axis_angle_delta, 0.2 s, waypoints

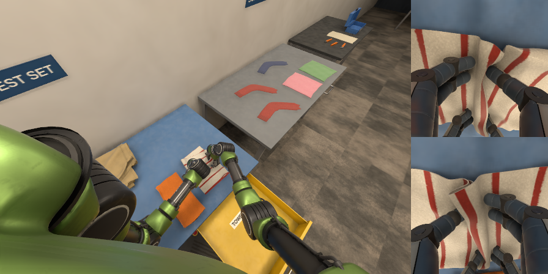R 519 138 817, -9 4 -99, -51 -86 1, 16, tips 0 -18 144, 12 14 145, -12 18 146. L 419 192 817, 9 -7 -99, 51 86 -2, 15, tips 0 17 145, 12 -14 145, -12 -18 147. Base. Head 20 55. Camera 99 25 1713, 54 20 -82, 34 -94 0

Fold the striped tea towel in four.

right position: 0.0 0.1 -0.4; rotation: -0.22 0.97 0.09 0.3; gripper: 3.5; thumb: 0.0 -1.2 0.1; index: 0.0 1.7 0.2; middle: 0.0 0.7 0.0
left position: 0.1 0.1 -0.3; rotation: -0.97 0.25 0.06 0.1; gripper: 3.4; thumb: 0.0 1.3 0.1; index: 0.0 -1.6 0.3; middle: 0.0 -0.5 0.0
base: 0.0 0.0 0.0
